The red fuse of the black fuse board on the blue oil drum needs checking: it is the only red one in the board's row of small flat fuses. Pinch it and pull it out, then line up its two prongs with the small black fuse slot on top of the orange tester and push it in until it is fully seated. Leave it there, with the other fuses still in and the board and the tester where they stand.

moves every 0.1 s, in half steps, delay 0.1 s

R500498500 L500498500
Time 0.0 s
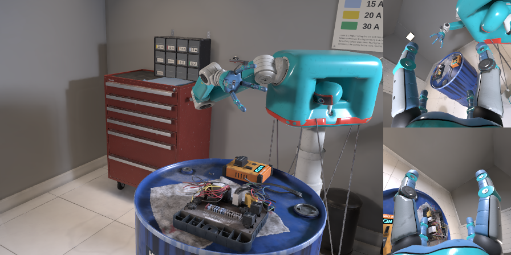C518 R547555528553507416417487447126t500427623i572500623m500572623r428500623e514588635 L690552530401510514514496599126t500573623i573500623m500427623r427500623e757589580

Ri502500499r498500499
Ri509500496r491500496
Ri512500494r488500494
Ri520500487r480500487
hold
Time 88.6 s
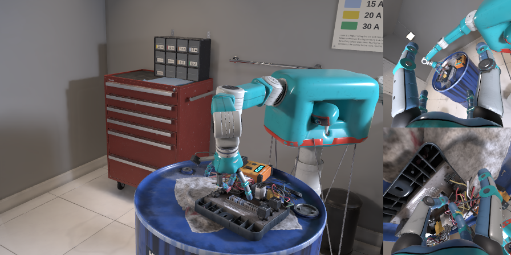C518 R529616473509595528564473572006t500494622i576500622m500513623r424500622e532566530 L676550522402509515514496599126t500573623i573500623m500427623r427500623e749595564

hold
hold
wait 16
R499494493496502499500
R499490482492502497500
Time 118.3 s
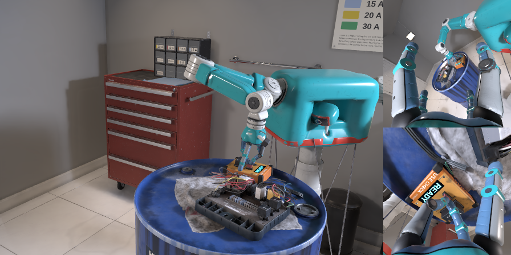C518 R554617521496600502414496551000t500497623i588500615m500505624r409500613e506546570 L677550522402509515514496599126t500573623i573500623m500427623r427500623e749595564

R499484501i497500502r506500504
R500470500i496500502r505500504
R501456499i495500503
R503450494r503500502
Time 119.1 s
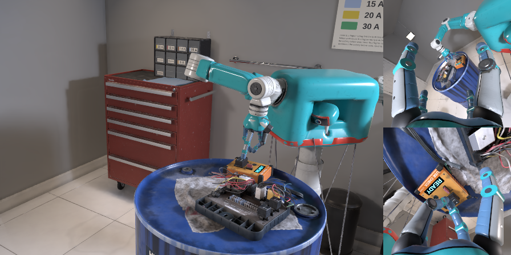C518 R554604519496600502414496551000t500496623i578500620m500505624r416500618e507545571 L676550522402509515514496599126t500573623i573500623m500427623r427500623e749595564

Rt500503498i503500499m500494497r496500497
Ri505500497r495500497
Rt500497500i498500501m500503500r498500499
Ri495500502r498500499
Rm500502500r504500503
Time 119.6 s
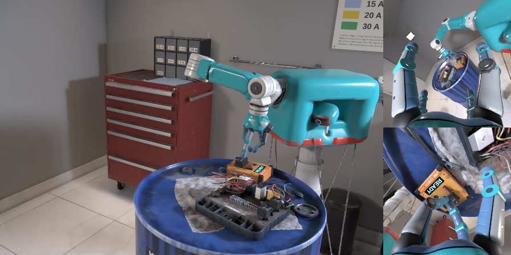C518 R554604519496600502414496551000t500495623i580500619m500506624r413500616e507545571 L676550522402509515514496599126t500573623i573500623m500427623r427500623e749595564

Rt500497500i495500502m500502500
Ri495500502m500502500r504500503
Rt500497500i495500502r505500503
Rt500497500i495500502m500502500
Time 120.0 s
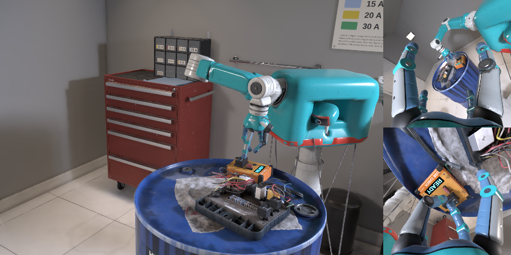C518 R554604519496600502414496551004t500491623i574500622m500508624r416500619e507545571 L676550522402509515514496599126t500573623i573500623m500427623r427500623e749595564

Rt500497500i495500502m500502500r505500503
Rt500497500i495500502m500502500r505500502
Rt500497500i495500502m500502500r505500502
Rt500497500i495500501m500502500r505500502
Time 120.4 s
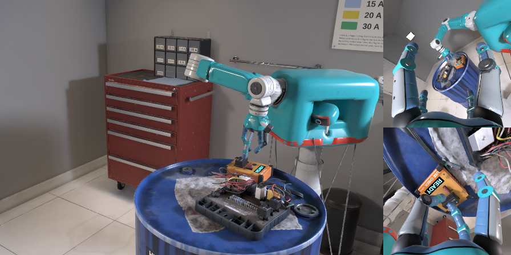C518 R554604519496600502414496551010t500487623i567500625m500510624r425500623e507545571 L676550522402509515514496599126t500573623i573500623m500427623r427500623e749595564

Rt500497500i495500501m500502500r505500502
Rt500497500i495500501m500502500r505500502
R503496494496502501500t500481500i478500503m500509499r522500506
R512492475486506508500t500481500i478500502m500509499r522500505
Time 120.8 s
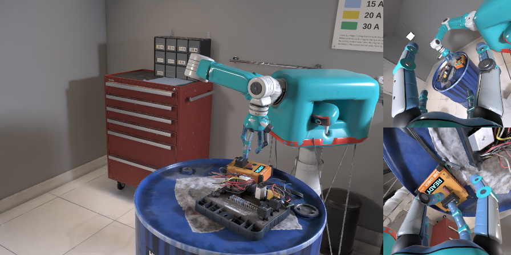C518 R554604518496600502414496551017t500483623i561500626m500513623r431500626e507545571 L676550522402509515514496599126t500573623i573500623m500427623r427500623e749595564

R520490458479510515500t500481499i478500501m500509499r522500504
R523490449476512518500i478500498m500512501r523500501
R523492449473512518500t500495500i479500497m500513501r522500499
R523498452473512518500i479500495m500514501r522500498
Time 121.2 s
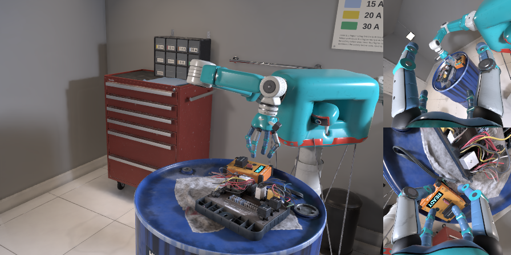C518 R558603510487599489418495557048t500462623i536500628m500523623r456500631e508549562 L676550522402509515514496599126t500573623i573500623m500427623r427500623e749595564

R523506452474512517500i480500493m500513500r522500496
R522514451474512517500i481500492r521500494
R520516455476512515500i482500490r521500492
R517512463480510514500i483500489m500502500r520500491
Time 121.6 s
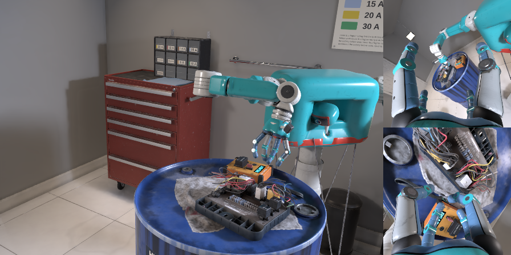C518 R563605497471591470425498566065t500460623i508500619m500539623r486500626e514556550 L676550522402509515514496599126t500573623i573500623m500427623r427500623e749595564

R512506475486506508500i484500487r518500489
R504502490493502504500i485500487r518500488
Ri485500486
R500498503
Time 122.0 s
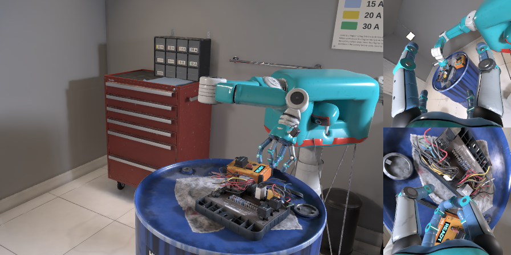C518 R565606492465587464428500570066t500460623i500500614m500540623r493500623e518561544 L676550522402509515514496599126t500573623i573500623m500427623r427500623e749595564

Ri487500486
Ri493500491r509500493
Ri494500491r514500490
Ri494500492r514500490
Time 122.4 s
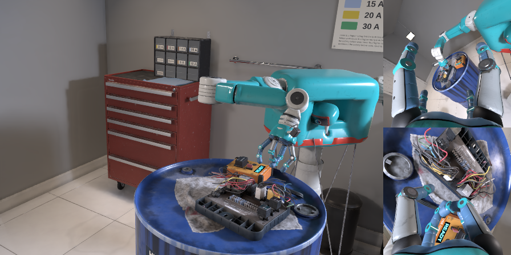C518 R565606492465587464428500569066t500460623i491500602m500540623r496500620e518561544 L676550522402509515514496599126t500573623i573500623m500427623r427500623e749595564

Rr514500489
Rr514500489
Rr514500489
Rr514500489
Rr514500488
hold
Rr514500488
Rr514500488
Rr514500488
Rr514500487
R497508500499500501500
R493538493494500506500r514500487
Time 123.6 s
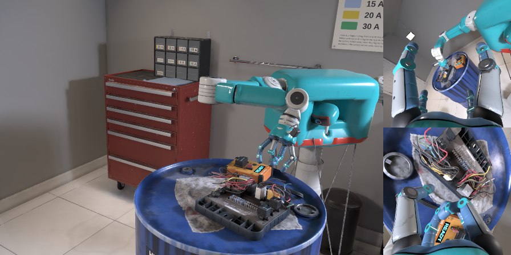C518 R565606492465587464428500569066t500460623i490500598m500540623r500500614e518561544 L676550522402509515514496599126t500573623i573500623m500427623r427500623e749595564

R489564489490500510500r514500487e506522492
R487574487489500511500r514500487e504530490
R486566489490500510500r514500486
R486556491493500507500
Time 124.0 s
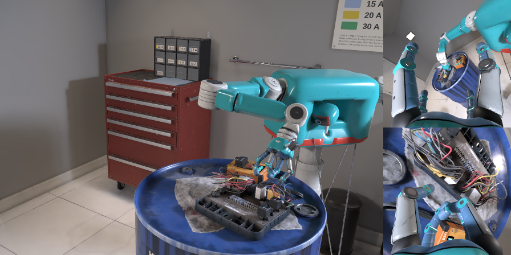C518 R563618490460582459428500570066t500460623i490500597m500540623r500500612e518565542 L676550522402509515514496599126t500573623i573500623m500427623r427500623e749595564

R487538490493500504500r514500486
R487524490r514500486
R489512491
R489504491r514500486
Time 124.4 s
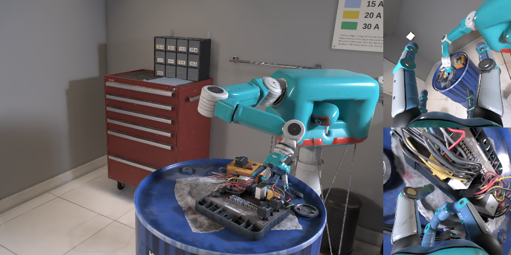C518 R560628487457579456428500570066t500460623i489500596m500540623r501500611e519570542 L676550522402509515514496599126t500573623i573500623m500427623r427500623e749595564

R487500493500498500500
R480498494500496500500
R475496494500494500500
R469496491500490500500t500501499
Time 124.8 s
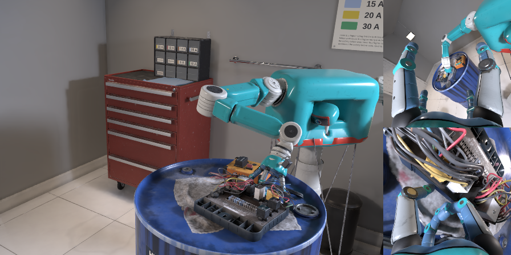C518 R558629485458579455427500568066t500460623i489500596m500539623r501500611e517570543 L677550522402509515514496599126t500573623i573500623m500427623r427500623e749595564

R465496490500488500500t500502499
R460498488500488500500m500501500
R460498488500488500500m500502500
R461498486500488500500
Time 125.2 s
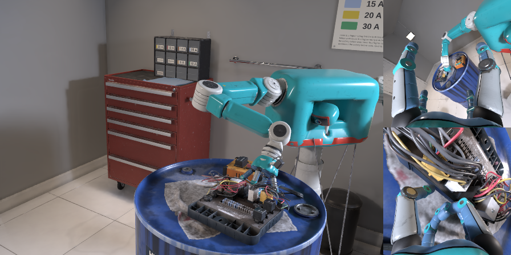C518 R551629483462579452422500562064t500462622i489500596m500539623r501500611e513566549 L677550522402509515514496599126t500573623i573500623m500427623r427500623e749595564

R463498486499488499500m500503500
R465498487499490499500t500499501
R468496487500490500500
R473498490500490500500
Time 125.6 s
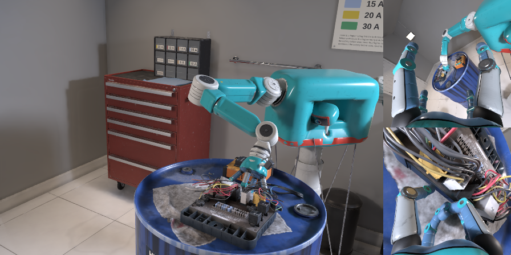C518 R543629479466579449417500555066t500461623i489500596m500541623r501500611e510563554 L677550522402509515514496599126t500573623i573500623m500427623r427500623e749595564

R477498491500492500500
R484498493m500499500
R489496494500498500500m500497500
Rt500501499m500496501
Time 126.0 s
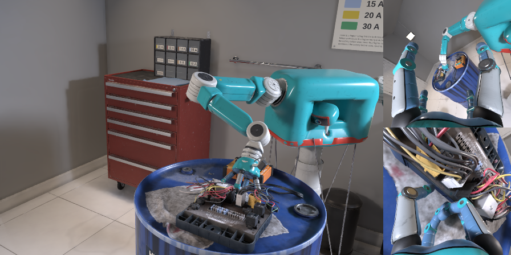C518 R538629477469579447414500550067t500460623i489500596m500541623r501500611e509561557 L676550522402509515514496599126t500573623i573500623m500427623r427500623e749595564

Rm500496501
Rt500502499
Rt500499500m500498500
Rm500500499
Rt500499501m500502499
Rm500504498
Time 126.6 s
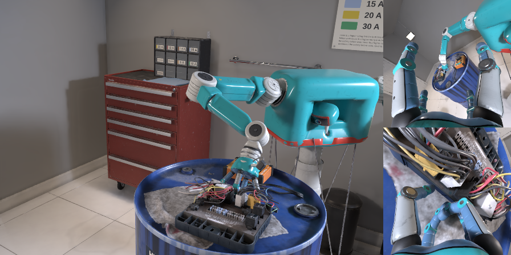C518 R537628477469579447414500550064t500461623i489500596m500538623r501500611e509561557 L676550522402509515514496599126t500573623i573500623m500427623r427500623e749595564

Rm500505498
Rm500502500
Rm500500501
Rt500500499m500498501
Rt500501499
hold
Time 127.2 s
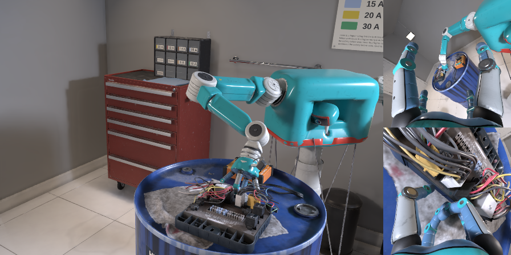C518 R538628477469579447413500550066t500461623i489500596m500541623r501500611e509561557 L676550522402509515514496599126t500573623i573500623m500427623r427500623e749595564

Rt500499500
Rt500499501m500499501
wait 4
Rm500500499
hold
hold
hold
Rt500500499
R499498501
hold
hold
Rt500499501m500500501
hold
hold
Rt500501500m500501500
R501492504i512500518r496500504
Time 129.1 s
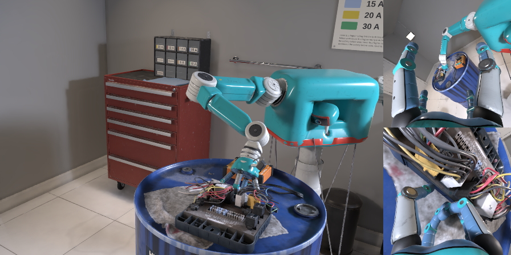C518 R537629477469579447413500550066t500460623i489500596m500539623r501500611e509561557 L676550522402509515514496599126t500573623i573500623m500427623r427500623e749595564

R513468521499500501500i565500532r443500517
R522438540496500501500i607500511r412500502
R521418541493500504500r423500492
R515410533490500507500i561500477m500499500r456500485
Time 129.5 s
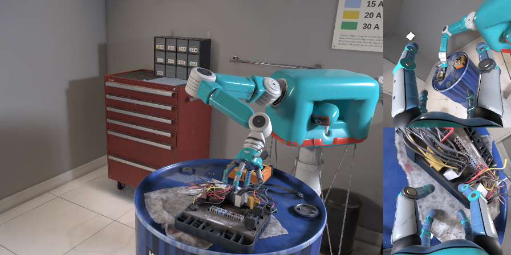C518 R541620482469578445413500550066t500461623i559500628m500540623r438500627e508557560 L677550522402509515514496599126t500573623i573500623m500427623r427500623e749595564

R512412530490500507500i520500486r483500490
R512414530489500506500t500499500i507500494r491500493
R511426526490500504500r492500493
R507444518494500503500r494500495
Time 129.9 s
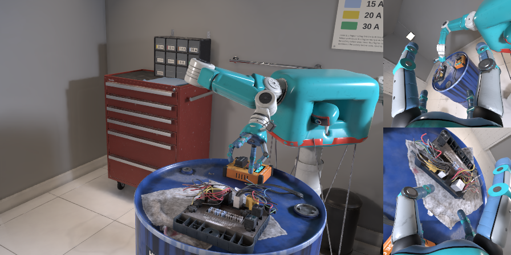C518 R543601489465571439413500550066t500460623i596500608m500540623r408500612e507549566 L676550522402509515514496599126t500573623i573500623m500427623r427500623e749595564

R504472510497500503500
hold
R500496500
hold
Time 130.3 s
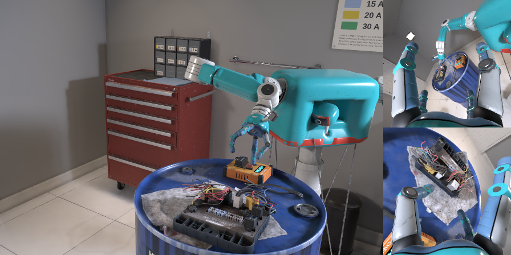C518 R544596490464569438413500550066t500460623i597500608m500540623r403500608e507547568 L676550522402509515514496599126t500573623i573500623m500427623r427500623e749595564

hold
R500498503
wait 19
R462500501500510500500
R425502501500518500500
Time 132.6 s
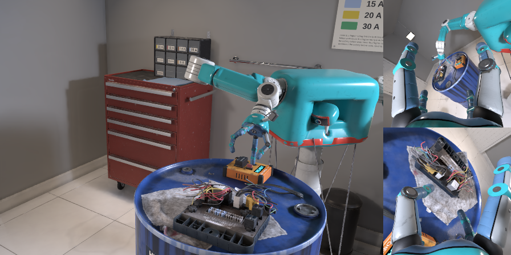C518 R544596490464569438413500550066t500460623i597500608m500540623r403500608e507547568 L676550522402509515514496599126t500573623i573500623m500427623r427500623e749595564

R409502502500522500500
R409502502499524501500
R411502501499524501500
R411502501499522501500
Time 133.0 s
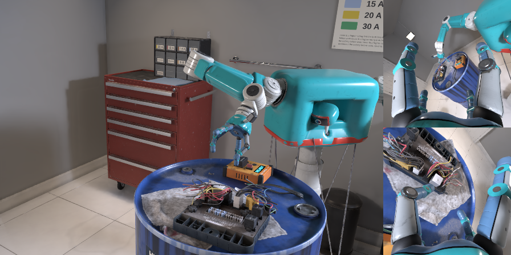C518 R526597490454569444422500563066t500460623i597500608m500540623r403500608e506543575 L676550522402509515514496599126t500573623i573500623m500427623r427500623e749595564

R409500502499522501500
R412502502499522501500
R417508501499524501500
R419518498499524501500
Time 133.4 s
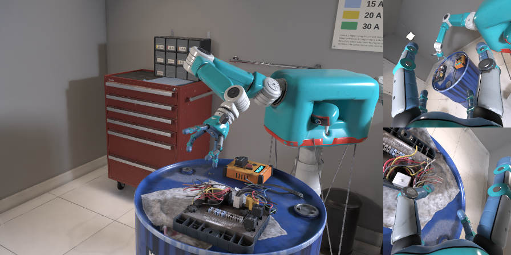C518 R508598490446569451433500574066t500460623i597500608m500540623r403500608e506541579 L676550522402509515514496599126t500573623i573500623m500427623r427500623e749595564

R428538495499524501500
R441552494499524501500
R455550494499522504500
R469538494499516504500
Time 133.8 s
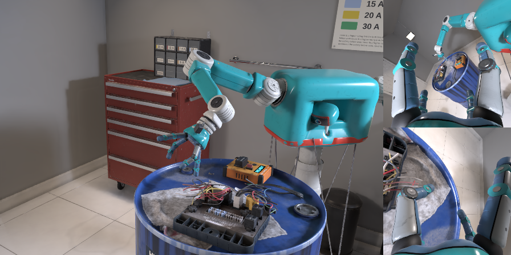C518 R490607489437568463449500586066t500460623i597500608m500540623r403500608e506545575 L676550522402509515514496599126t500573623i573500623m500427623r427500623e749595564

R484518498499508501500
R496504501
hold
hold
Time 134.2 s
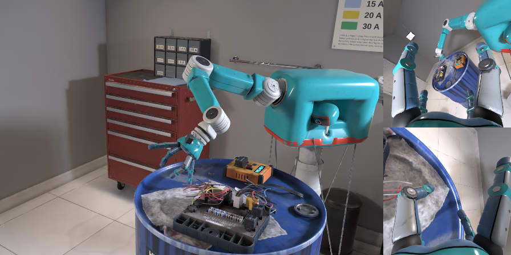C518 R486612488433567467456500590066t500460623i597500608m500540623r403500608e505549571 L676550522402509515514496599126t500573623i573500623m500427623r427500623e749595564

R499498501
R499502501
R500506503
R500508503
R499508501
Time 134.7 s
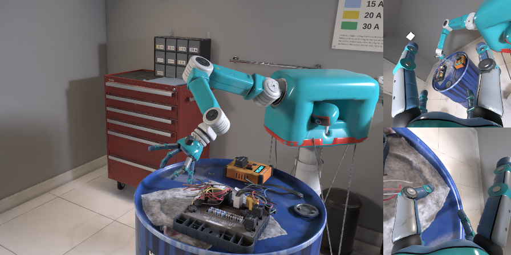C518 R486613488433567467456500590066t500460623i597500608m500540623r403500608e505549571 L676550522402509515514496599126t500573623i573500623m500427623r427500623e749595564

R500508500
R500508500
R499508501
R500508503
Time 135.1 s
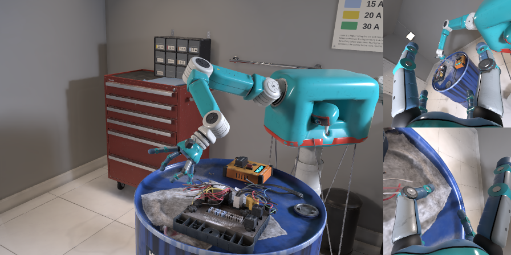C518 R486616488433567467456500590066t500460623i597500608m500540623r403500608e505550570 L676550522402509515514496599126t500573623i573500623m500427623r427500623e749595564

R501508501
hold
R500498500
hold
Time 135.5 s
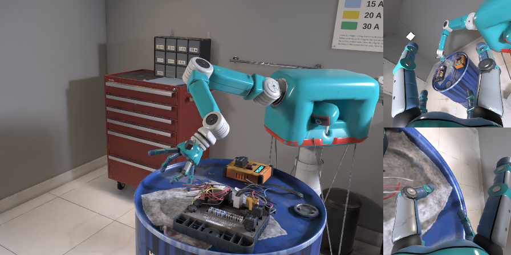C518 R486617488434567467456500590066t500460623i597500608m500540623r404500609e505550570 L677550522402509515514496599126t500573623i573500623m500427623r427500623e749595564

hold
hold
hold
hold
Rr499500499
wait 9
R500500503
R506500509
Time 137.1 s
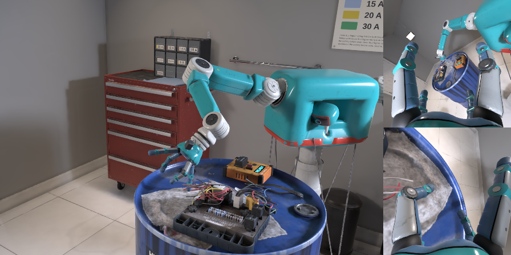C518 R486617488434567467456500590066t500460623i597500608m500540623r404500609e505550570 L676550522402509515514496599126t500573623i573500623m500427623r427500623e749595564

R510500516
R513500521
R514500526r499500498
R514500526
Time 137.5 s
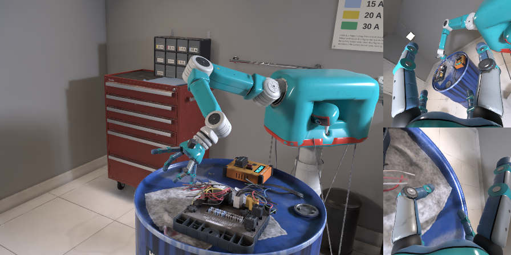C518 R488617491434567467456501590066t500460623i597500608m500540623r405500609e505549571 L676550522402509515514496599126t500573623i573500623m500427623r427500623e749595564

R513500524
R510498518r498500498
R506498511
Rr498500499
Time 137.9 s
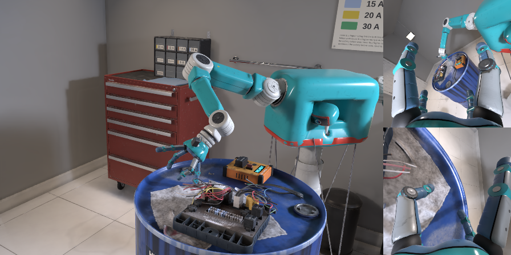C518 R491617495434567467456501590066t500460623i597500608m500540623r406500609e505547574 L676550522402509515514496599126t500573623i573500623m500427623r427500623e749595564

R500498503
hold
Rr496500497
Rr495500496
hold
Rr496500496
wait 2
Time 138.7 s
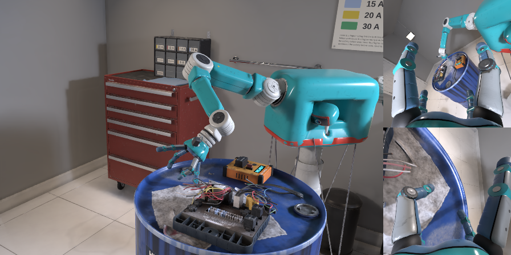C518 R491617495434567467456500590066t500460623i597500608m500540623r404500608e505547574 L676550522402509515514496599126t500573623i573500623m500427623r427500623e749595564

Rr496500496
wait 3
Rr497500497
hold
hold
Rr498500497
hold
hold
Rr498500497
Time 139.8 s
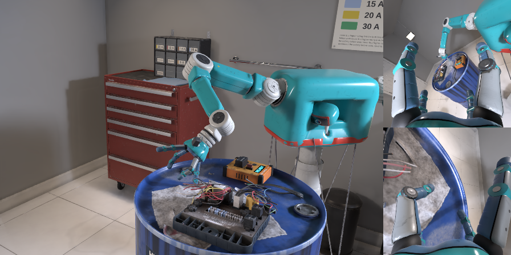C518 R491617495434567467456500590066t500460623i597500608m500540623r404500609e505546574 L677550522402509515514496599126t500573623i573500623m500427623r427500623e749595564

hold
Rr497500496
Rr496500495
Rr496500494
Rr496500494
Rr496500494
Rr496500493
Rr495500492
Rr494500491
Rr493500491
Rr493500490
Rr493500490
Rr494500490
Rr494500491
Rr495500491
Rr495500491
R500500503r495500492
Rr496500492
Rr496500492
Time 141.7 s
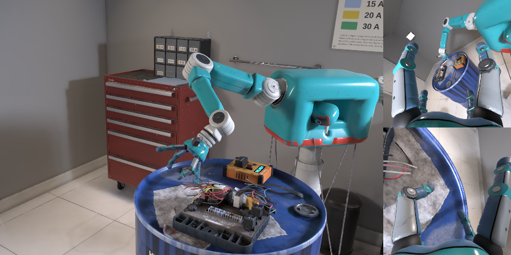C518 R491617495434567467456501590066t500460623i597500608m500540623r399500604e505546574 L677550522402509515514496599126t500573623i573500623m500427623r427500623e749595564

Rr496500492
Rr496500493
Rr496500493
Rr496500493
Rr497500493
Rr497500493
Rr497500493
Rr497500493
Rr497500494
Rr497500494
R500496503r497500494
R503488503r497500494
R508478503r497500494
R524470504r502500501
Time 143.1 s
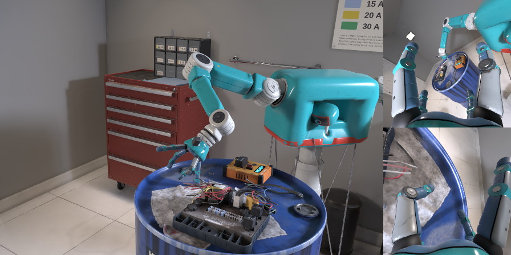C518 R491616496434567467456500590066t500460623i597500608m500540623r398500603e505546574 L676550522402509515514496599126t500573623i573500623m500427623r427500623e749595564

R540474506r504500504
R545490506r504500504
R545504506r502500502
R534516506
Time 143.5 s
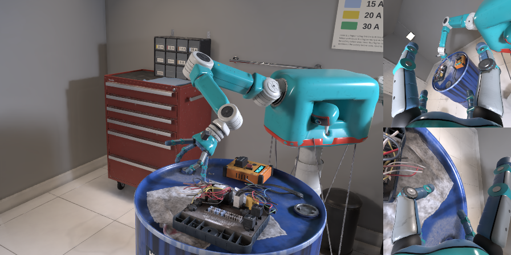C518 R497612496433567467456500590066t500460623i597500608m500540623r403500608e505546574 L676550522402509515514496599126t500573623i573500623m500427623r427500623e749595564

R520520503r498500498
R506518503r498500498
R503512503
R507506507
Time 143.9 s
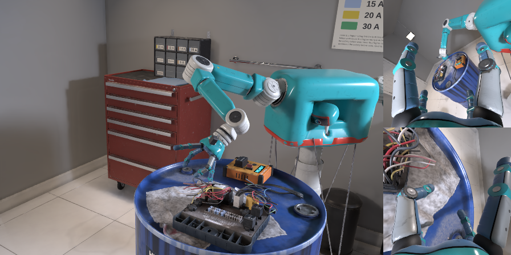C518 R503615497433567467456500590066t500460623i597500608m500540623r405500610e505548571 L676550522402509515514496599126t500573623i573500623m500427623r427500623e749595564

R513500513
R517500517r496500496
R518500519
R515500516r495500495
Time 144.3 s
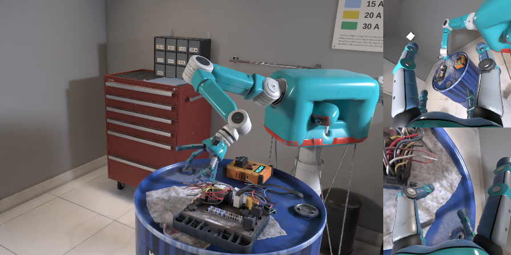C518 R506617499434567467456500590066t500460623i597500608m500540623r406500611e505548571 L676550522402509515514496599126t500573623i573500623m500427623r427500623e749595564

R510498513
R506490509r494500494
R503476503
R501452501r497500497
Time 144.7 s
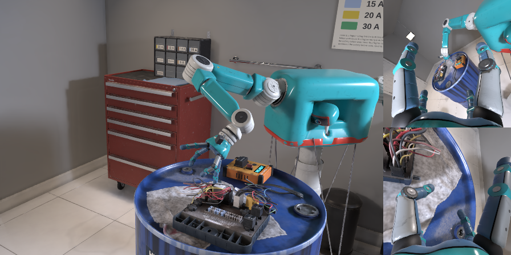C518 R509616502434567467456500590066t500460623i597500608m500540623r405500610e505548572 L676550522402509515514496599126t500573623i573500623m500427623r427500623e749595564

R500430503r499500499
R503414509
R504412513
R504418516r498500498
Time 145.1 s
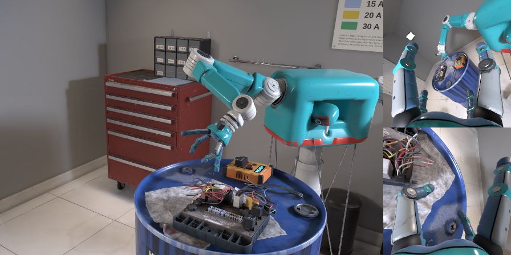C518 R509603502434567467456500590066t500460623i597500608m500540623r405500610e506542577 L676550522402509515514496599126t500573623i573500623m500427623r427500623e749595564

R504430516
R503446514
R501462510
R500480506
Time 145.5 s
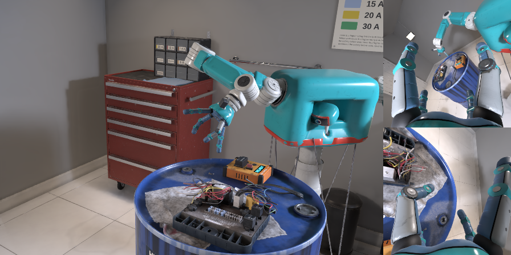C518 R510588505433567467456500590066t500460623i597500608m500540623r405500610e507537583 L676550522402509515514496599126t500573623i573500623m500427623r427500623e749595564

hold
hold
hold
hold
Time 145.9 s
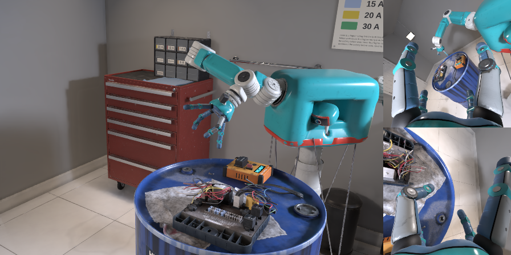C518 R510586506433567467456500590066t500460623i597500608m500540623r405500610e507536584 L676550522402509515514496599126t500573623i573500623m500427623r427500623e749595564

hold
hold
hold
hold
